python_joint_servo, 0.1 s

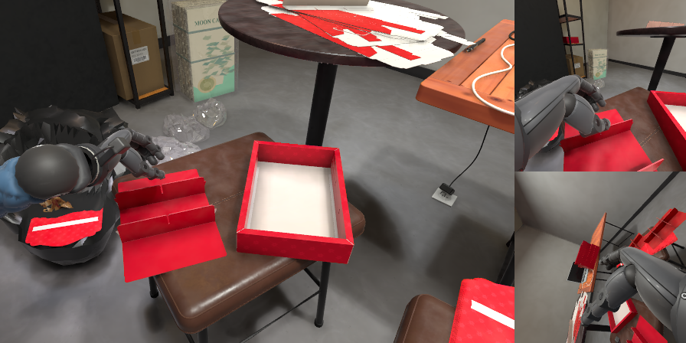R joints 82 2 -58 133 3 -83 153, 532 135 931, 24 96 14, 94 -19 -28, 96, tips 17 -13 122, 29 106 124, 6 107 125, -18 107 121. L joints 14 11 18 127 -45 -97 107, 455 556 569, 43 49 -75, 57 -80 -19, 26, tips 17 -26 124, 25 -67 124, 6 -68 125, -15 -69 121. Torso joints 45. Camera 768 115 975, -19 75 -63, 96 28 4
right.servo_j([1.425, 0.031, -1.008, 2.318, 0.047, -1.444, 2.678])
right.gripper.move(0.096)
right.move_thumb(0.017, -0.013, 0.122)
right.move_index(0.029, 0.106, 0.124)
right.move_middle(0.006, 0.107, 0.125)
right.move_ring(-0.018, 0.107, 0.121)
left.servo_j([0.252, 0.196, 0.318, 2.211, -0.780, -1.693, 1.862])
left.gripper.move(0.026)
left.move_thumb(0.017, -0.026, 0.124)
left.move_index(0.025, -0.067, 0.124)
left.move_middle(0.006, -0.068, 0.125)
left.move_ring(-0.015, -0.069, 0.121)
torso.move(0.045)

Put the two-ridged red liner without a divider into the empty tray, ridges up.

left.servo_j([0.247, 0.191, 0.317, 2.198, -0.783, -1.679, 1.875])
left.gripper.move(0.025)
left.move_thumb(0.016, -0.026, 0.123)
left.move_index(0.025, -0.068, 0.124)
left.move_middle(0.006, -0.068, 0.124)
